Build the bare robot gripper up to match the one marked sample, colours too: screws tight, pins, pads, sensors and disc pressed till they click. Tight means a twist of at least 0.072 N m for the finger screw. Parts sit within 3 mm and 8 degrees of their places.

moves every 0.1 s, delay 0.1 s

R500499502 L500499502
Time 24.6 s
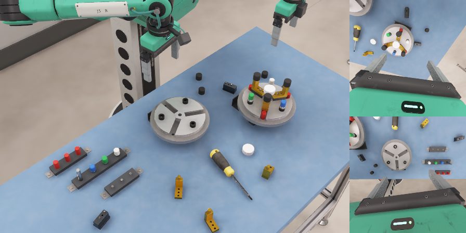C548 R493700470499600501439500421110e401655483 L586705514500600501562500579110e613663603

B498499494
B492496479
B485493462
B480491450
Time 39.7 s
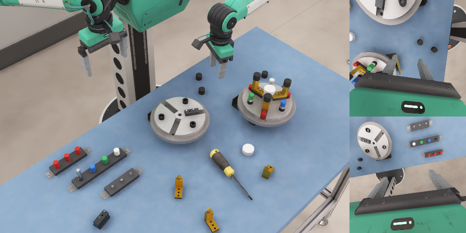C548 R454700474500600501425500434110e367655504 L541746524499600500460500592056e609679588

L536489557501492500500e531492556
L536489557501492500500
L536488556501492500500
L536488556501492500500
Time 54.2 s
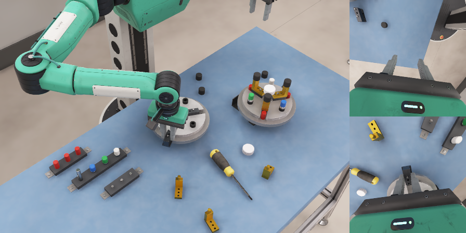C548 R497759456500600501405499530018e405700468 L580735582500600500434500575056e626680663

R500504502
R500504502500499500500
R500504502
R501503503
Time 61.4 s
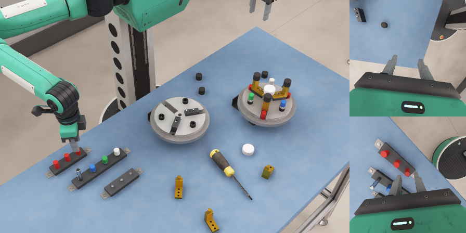C548 R424770455500600500490500600033e350699510 L580735582500600500434500575056e626680663

R501513501
R500507501500500500500
hold
hold
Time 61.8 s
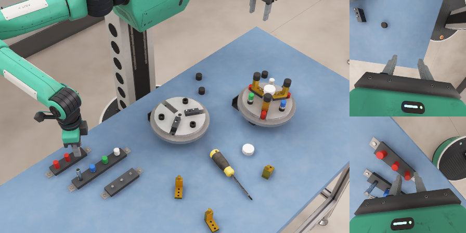C548 R424774455500600500490500600033e351699509 L580735582500600500434500575056e626680663

R500499501500500500467
hold
hold
hold
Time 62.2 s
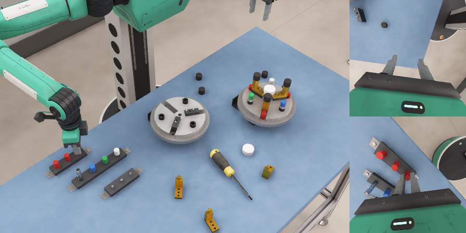C548 R424774455500600500490500600015e351699509 L580735582500600500434500575056e626680663

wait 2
R500492501
R502484502
R512475505
R526469509500499500500
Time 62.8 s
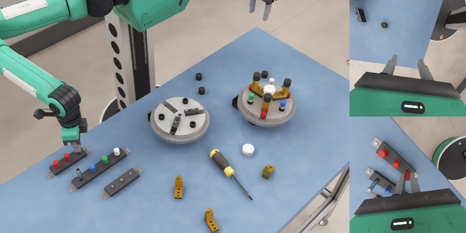C548 R426768456500600500490500600015e351699509 L580734582500600500434500575056e626680663

R541469514
R552473517501498500500
R557477519501498500500
R558480520500498500500
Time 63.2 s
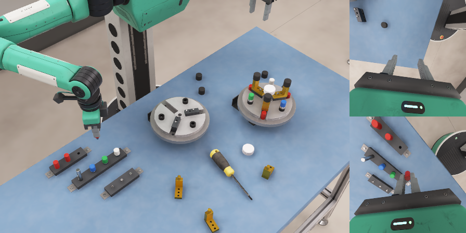C548 R447756462500600501488499599015e360699496 L580735582500600500434500575056e626680663

R559482520500498500500
R559484520500498499500e547495460 Le500499500
R560485520500498499500
R560485520500498499500
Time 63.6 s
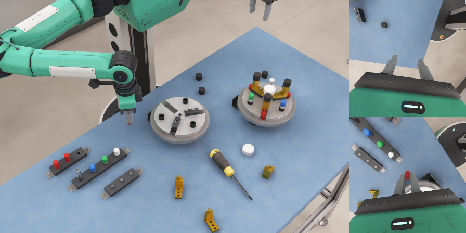C548 R469750469500600500485500599015e375699483 L580735582500600500434500575056e626680663

R560488520500498500500
R560490520500498500500e563494472
R561492521500497499500e564493477
R560493520e565492483
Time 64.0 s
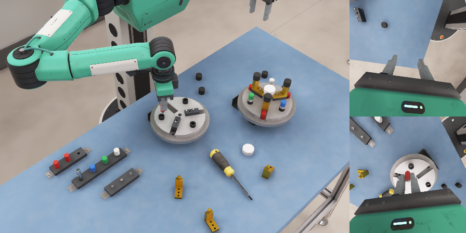C548 R496746478499600501482499598015e400696469 L580735582500600500434500575056e626680663

R556498519500498499500
R551503517
R539510513500499499500
R526516509500499499500
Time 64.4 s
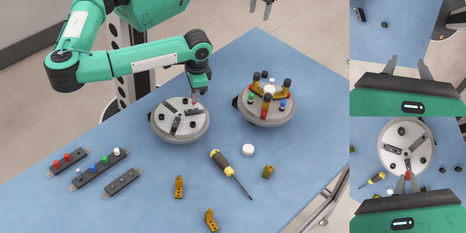C548 R520746485499600501479499598015e427694463 L580735582500600500434500575056e626680663

R512516505
R503512502
R499506500
hold
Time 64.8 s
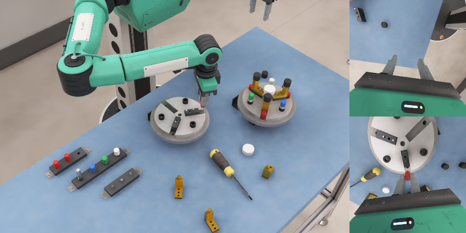C548 R525752487500600501479499598015e435697463 L580735582500600500434500575056e626680663

hold
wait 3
R498499500
hold
hold
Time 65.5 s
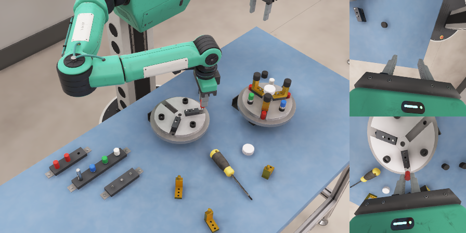C548 R525752487500600501479499598015e435697463 L580735582500600500434500575056e626680663

hold
R499500501
R498502501
R498504501
R498505501
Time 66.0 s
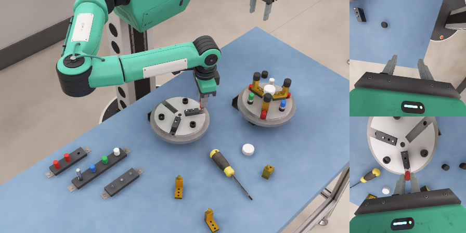C548 R525753487500600501479499598015e434698463 L580735582500600500434500575056e626680663

R499505501
R499504500
R499504500
R499505501
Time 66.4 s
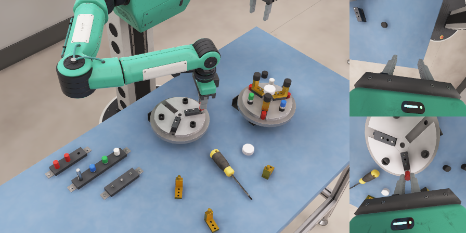C548 R524756487500600501479499598015e434699463 L580735582500600500434500575056e626680663

R499505501
R500504501
R500504501
R499505501
